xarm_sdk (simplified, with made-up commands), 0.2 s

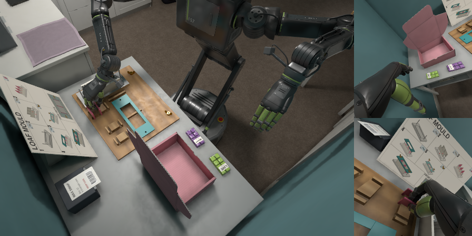R 617 -181 60, 12 -3 -99, 97 -21 12, 1, tips 15 38 124, 24 54 125, 6 55 125, -10 40 61, -21 39 55. L 345 441 289, 0 0 -100, -100 0 0, 96, tips 15 12 123, 21 -106 124, 4 -106 125, -13 -107 122, -28 -104 102. Base. Camera 874 468 942, -43 -31 -85, -63 78 3
right.set_servo_cartesian([616.8, -181.2, 60.3, 173.1, 0.0, 77.8])
right.set_gripper_position(10)
right.move_thumb(15.1, 38.3, 123.8)
right.move_index(24.2, 54.2, 125.3)
right.move_middle(5.8, 54.6, 125.0)
right.move_ring(-9.5, 40.1, 60.8)
right.move_little(-20.5, 39.4, 55.0)
left.set_servo_cartesian([345.2, 441.1, 289.0, 179.9, -0.1, -90.0])
left.set_gripper_position(850)
left.move_thumb(15.0, 12.0, 123.1)
left.move_index(21.1, -105.7, 124.2)
left.move_middle(4.0, -106.2, 125.3)
left.move_ring(-12.5, -106.9, 121.5)
left.move_little(-28.1, -104.4, 102.2)
base.move(0.0, 0.0, 0.0)

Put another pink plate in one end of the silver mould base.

right.set_servo_cartesian([617.2, -181.1, 70.2, 173.0, 0.0, 77.8])
right.set_gripper_position(0)
right.move_thumb(16.9, 52.7, 118.4)
right.move_index(22.3, 46.6, 122.4)
right.move_middle(5.4, 47.6, 121.8)
right.move_ring(-9.6, 40.1, 58.7)
right.move_little(-20.6, 39.1, 53.6)
base.move(-0.1, -0.1, 0.0)
